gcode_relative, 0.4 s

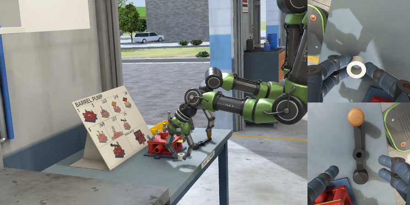R 483 -198 82, 0 0 -100, -90 44 0, 62, tips 0 -40 146, 12 38 147, -12 39 146. L 554 52 39, 0 0 -100, 100 -2 0, 17, tips 0 16 145, 12 -18 147, -12 -18 146. Camera 406 1560 546, 15 -97 -19, -99 -15 -6

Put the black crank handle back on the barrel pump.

T1 G91 G1 X0.4 Y0.0 Z-0.2 A0.0 B0.0 C0.0 S62.1
T2 G91 G1 X27.7 Y-52.1 Z62.9 A0.0 B0.0 C0.0 S1.8
